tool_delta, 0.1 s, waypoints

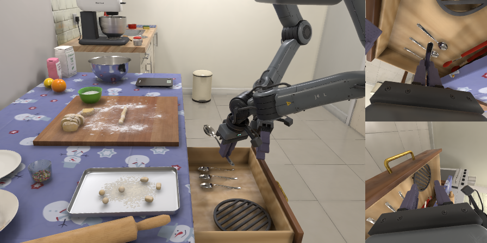R 278 482 838, -15 53 -83, 1 -84 -54, 42. L 156 492 856, -15 94 31, -89 0 -46, 11. Base. Camera 629, 1 41 91, 100 -2 0

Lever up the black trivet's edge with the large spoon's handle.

R500499499501500500500 L498499500500500500489 B501512500
